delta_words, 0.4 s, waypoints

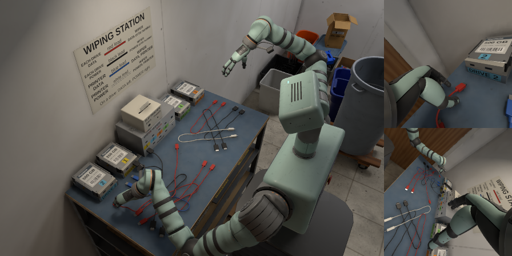R 180 769 1093, -9 98 15, -85 0 -53, 81, tips 13 -10 103, 18 89 104, 3 90 105. L -278 1084 652, -25 93 27, 83 6 55, 17, tips 13 -19 104, 13 -60 105, 6 -36 62. Base. Camera 1132, 0 71 70, 100 0 0

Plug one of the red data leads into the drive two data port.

R right 0t500500500 L right 20 up 2 near 9 tipaway 15 ccw 17 tipleft 11 open 1t500501500i500500500m500500500 B500500500
